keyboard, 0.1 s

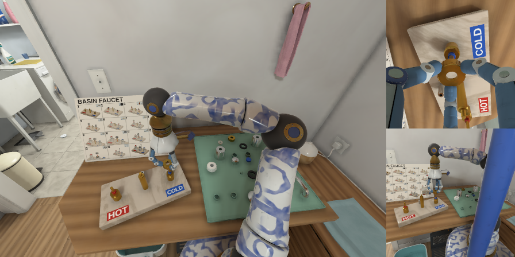R -93 438 347, 0 100 0, -32 1 -95, 30, tips 0 -21 146, 20 12 146, -21 12 146. Base. Camera 570, 0 62 78, 100 0 0

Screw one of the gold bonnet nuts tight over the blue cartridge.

> a1 f1 s1 x15
